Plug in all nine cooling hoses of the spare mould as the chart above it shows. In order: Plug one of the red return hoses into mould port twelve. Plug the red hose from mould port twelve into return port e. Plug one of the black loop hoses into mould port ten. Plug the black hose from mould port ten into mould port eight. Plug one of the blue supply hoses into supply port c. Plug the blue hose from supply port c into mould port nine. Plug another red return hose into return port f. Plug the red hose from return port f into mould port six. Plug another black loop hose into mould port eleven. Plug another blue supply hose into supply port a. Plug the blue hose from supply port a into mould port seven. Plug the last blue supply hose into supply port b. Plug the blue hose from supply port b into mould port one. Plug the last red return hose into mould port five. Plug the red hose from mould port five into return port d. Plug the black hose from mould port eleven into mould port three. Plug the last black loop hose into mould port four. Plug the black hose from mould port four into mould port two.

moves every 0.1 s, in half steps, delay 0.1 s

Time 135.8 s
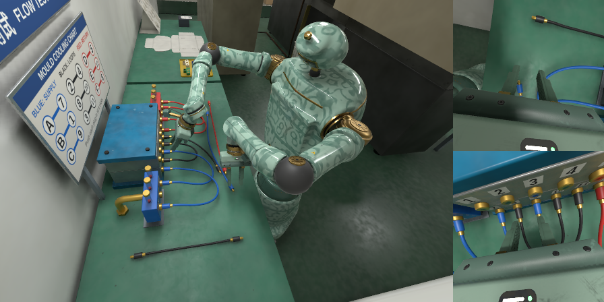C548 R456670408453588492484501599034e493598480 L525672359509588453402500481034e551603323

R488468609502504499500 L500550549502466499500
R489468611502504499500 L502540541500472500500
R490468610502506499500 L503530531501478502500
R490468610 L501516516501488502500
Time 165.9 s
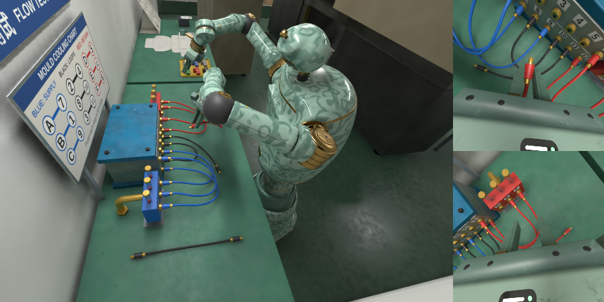C548 R462628492455588514528499596034e536584537 L477657423463589472440501580017e504591369

L427526534503538501500
L431536533503538501500
L442546529501538502500
L453550522501534502500
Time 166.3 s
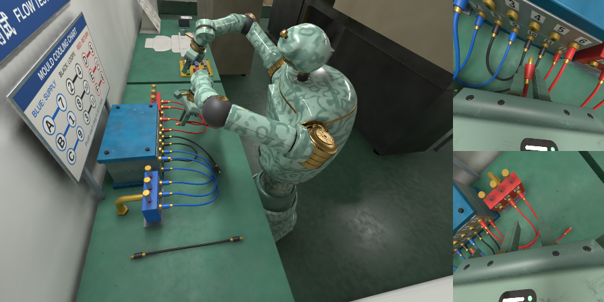C548 R462628492455588514528499596034e536584537 L462662430457589483465501594017e504597372

L462538512503522501500
L466520502503510501500
L480508498
L494502499
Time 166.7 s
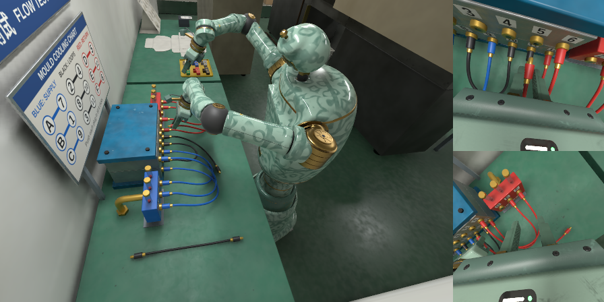C548 R462628492455588514528499596034e536584537 L453669433455589491481500598017e503603372

hold
hold
L490498499500502500500
L478498499500504500500
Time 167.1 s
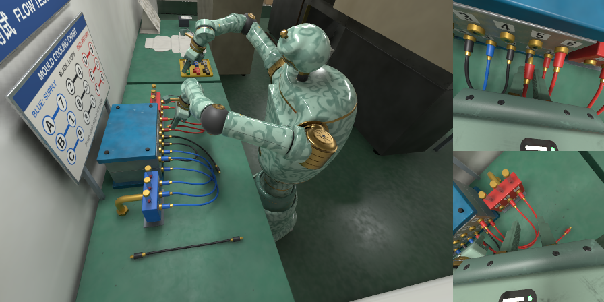C548 R462628492455588514528499596034e536584537 L452670433454589492482500598017e503604372

L473498498
L476498496
L478498495
L478498495
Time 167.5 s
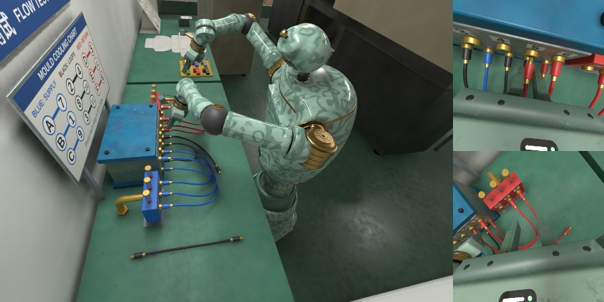C548 R462628492455588514528499596034e536584537 L447669433455589492483500599017e503605373

L471500495
L471500495
L471500495
hold
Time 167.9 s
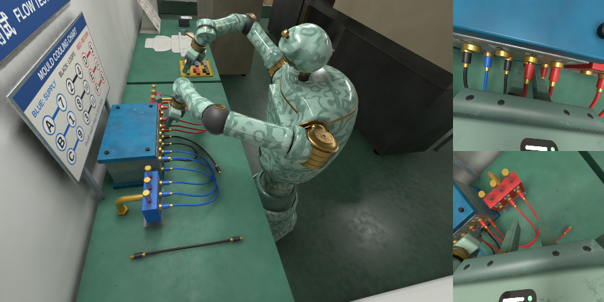C548 R463627492455588514528499596034e536584537 L444669432456589492483500599017e503606375

hold
hold
L486502497
L492502498
L500502500
